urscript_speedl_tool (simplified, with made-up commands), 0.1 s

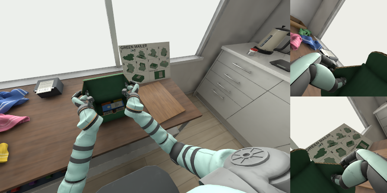R -80 386 440, -70 14 70, 71 0 70, 0, tips 13 34 103, 17 45 104, 3 45 105. L -288 386 354, 1 14 99, 100 0 -1, 0, tips 13 -34 103, 18 -46 104, 3 -46 105. Base. Head -22 39. Camera 1314, 5 75 66, 100 -7 0

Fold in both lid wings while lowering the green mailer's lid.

right: speedl(in_tool([-0.024, -0.046, -0.016, 0.02, -0.07, -0.01]), a=5)
right: rq_move(255)
right: set_thumb([0.000, 0.000, 0.000])
right: set_index([0.000, 0.000, 0.000])
right: set_middle([0.000, 0.000, 0.000])
left: speedl(in_tool([-0.022, 0.043, -0.016, -0.02, -0.05, 0.00]), a=5)
left: rq_move(255)
left: set_thumb([0.000, 0.000, 0.000])
left: set_index([0.000, 0.000, 0.000])
left: set_middle([0.000, 0.000, 0.000])
set_base([0.000, 0.000, 0.00])
set_head([0.00, 0.00])
